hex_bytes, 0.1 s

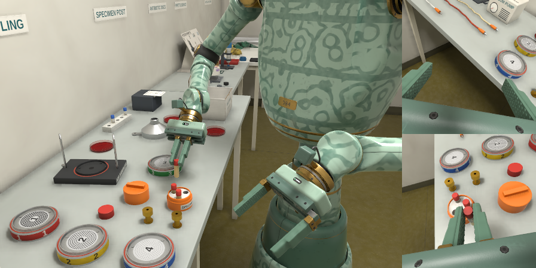R -70 422 815, -25 57 -79, -96 -1 29, 14. L 98 386 484, -77 52 -36, -42 -1 91, 110. Base. Camera 523, 0 39 92, 100 1 0

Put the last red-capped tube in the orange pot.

81C78C88283E8017D7E40800800800800800800000800800800
